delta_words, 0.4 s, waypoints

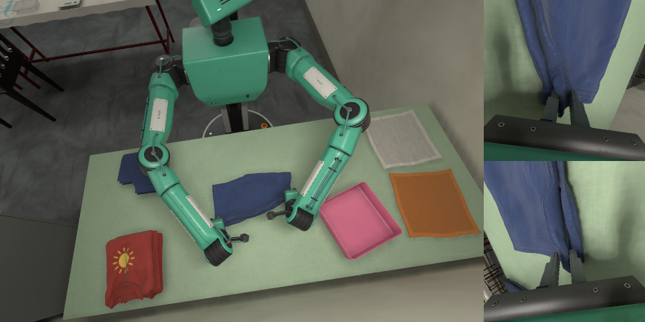R -149 911 130, -13 83 55, 18 56 -81, 17. L 132 913 241, -6 81 59, -7 -59 80, 18. Base. Camera 947, -6 91 40, 100 6 0

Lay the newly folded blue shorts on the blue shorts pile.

R right 4 up 25 near 14 cw 1 open 8 L right 2 up 23 near 15 tipaway 0 open 7 B500500500
